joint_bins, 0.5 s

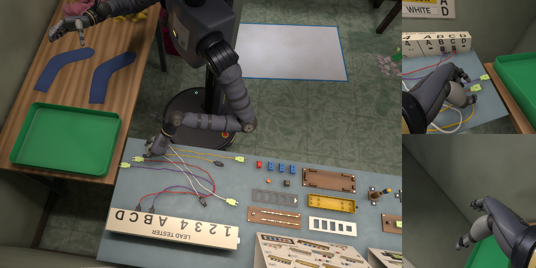R joints 15 40 -9 134 17 -38 105, 536 -170 432, 57 82 -6, 80 -53 28, 96, tips 15 -12 123, 21 106 124, 4 106 125, -13 107 122, -28 104 102. L joints -13 36 -14 127 -7 -64 104, 466 261 86, 51 -39 -77, -60 -80 1, 22, tips 15 -21 124, 15 -72 125, 7 -43 74, -10 -40 66, -21 -39 59. Torso joints 733. Base. Camera 522 787 1383, -22 -33 -92, -86 52 2

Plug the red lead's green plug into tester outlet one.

127 128 128 128 128 128 128 255 128 128 128 128 128 128 128 128 128 128 128 128 128 128 128 141 119 119 94 118 145 132 11 128 116 126 129 140 125 128 128 126 128 127 126 127 127 127 129 128 128 128
